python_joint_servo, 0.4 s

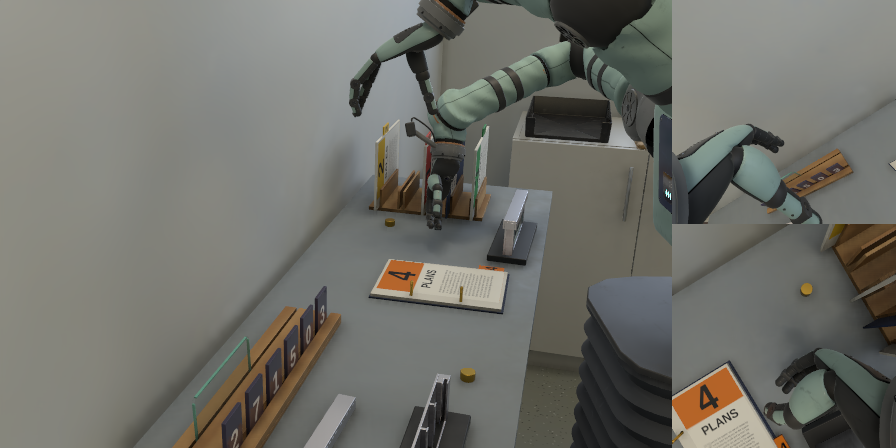R joints 10 100 -21 111 133 -67 121, 388 -365 68, 9 86 -50, 5 -50 -86, 23, tips 13 22 104, 17 57 105, 3 57 105. L joints 131 39 -85 92 121 -99 113, 483 -40 343, 0 0 -100, -100 0 0, 81, tips 13 10 103, 18 -89 104, 3 -90 105. Torso joints 238. Base. Camera 535 1004 571, 2 -93 -35, -100 -3 1
right.servo_j([0.171, 1.737, -0.363, 1.938, 2.322, -1.163, 2.118])
right.gripper.move(0.023)
right.move_thumb(0.013, 0.022, 0.104)
right.move_index(0.017, 0.057, 0.105)
right.move_middle(0.003, 0.057, 0.105)
left.servo_j([2.294, 0.672, -1.476, 1.613, 2.103, -1.733, 1.979])
left.gripper.move(0.081)
left.move_thumb(0.013, 0.010, 0.103)
left.move_index(0.018, -0.089, 0.104)
left.move_middle(0.003, -0.090, 0.105)
torso.move(0.238)
base.move(0.000, 0.000, 0.000)

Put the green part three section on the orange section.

right.servo_j([0.117, 1.796, -0.161, 1.740, 2.421, -1.284, 1.646])
right.gripper.move(0.022)
right.move_thumb(0.013, 0.021, 0.104)
right.move_middle(0.004, 0.057, 0.105)
left.servo_j([2.293, 0.673, -1.476, 1.614, 2.102, -1.732, 1.980])
